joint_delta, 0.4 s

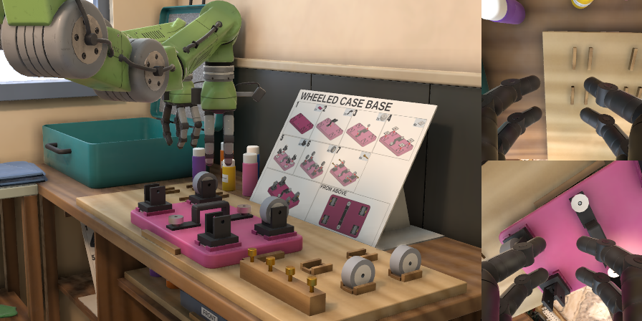R joints -32 12 49 48 127 140 -82, 507 76 161, 0 1 -100, -50 -87 -1, 30, tips 18 -23 147, 18 23 146, -18 22 146, -18 -23 146. L joints 23 34 33 30 139 120 -155, 607 425 135, 0 0 -100, -1 -100 0, 43, tips 18 30 146, 18 -29 146, -18 -29 146, -18 29 146. Torso joints 771. Base. Camera -167 -1060 404, 53 83 -19, 84 -54 0

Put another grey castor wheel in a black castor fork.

R633391531611427588752501t500501500i500500500m500500500r500500500 L501501498500501498500501i500500500m500500500r500500500 B500500500
